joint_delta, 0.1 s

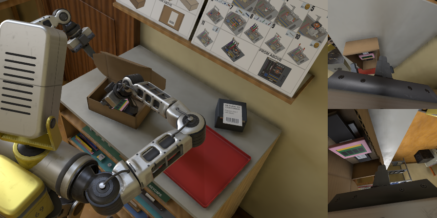R joints 100 24 -98 99 -65 48 -28, 416 78 89, -4 64 -77, -100 -7 -1, 0. L joints 102 49 -90 71 123 -78 97, 556 229 157, 16 -56 -81, 94 -16 30, 0. Torso joints 297. Base. Camera -213 -483 929, 63 29 -72, 49 -87 7

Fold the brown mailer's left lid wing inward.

R493492492496496500500500 L502579505661455583550500 B500500500
